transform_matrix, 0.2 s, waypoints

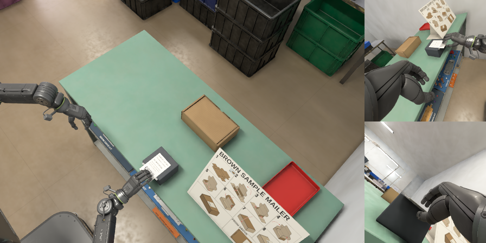R 590 -148 877, 88 -2 -47, 47 -1 88, 18, tips 13 25 104, 17 55 105, 3 56 105, -10 56 102, -23 58 92. L 502 150 998, -20 -16 -97, -82 57 8, 26, tips 13 -20 104, 18 -59 105, 3 -59 105, -11 -59 102, -23 -61 92. Base. Camera 399 -516 2084, 35 33 -88, 74 -68 4
right matrix: 0.022 0.468 0.884 0.590 1.000 -0.009 -0.020 -0.148 -0.001 0.884 -0.468 0.877; gripper: 0.018; thumb: 0.013 0.025 0.104; index: 0.017 0.055 0.105; middle: 0.003 0.056 0.105; ring: -0.010 0.056 0.102; little: -0.023 0.058 0.092
left matrix: -0.540 -0.816 -0.204 0.502 -0.803 0.573 -0.163 0.150 0.250 0.075 -0.965 0.998; gripper: 0.026; thumb: 0.013 -0.020 0.104; index: 0.018 -0.059 0.105; middle: 0.003 -0.059 0.105; ring: -0.011 -0.059 0.102; little: -0.023 -0.061 0.092
base: 0.000 0.000 0.000

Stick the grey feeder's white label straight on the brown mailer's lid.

right matrix: 0.021 0.470 0.883 0.594 1.000 -0.009 -0.019 -0.148 -0.001 0.883 -0.470 0.877; gripper: 0.019; thumb: 0.013 0.023 0.105; index: 0.017 0.055 0.106
left matrix: -0.540 -0.816 -0.204 0.502 -0.803 0.573 -0.164 0.150 0.250 0.075 -0.965 0.998
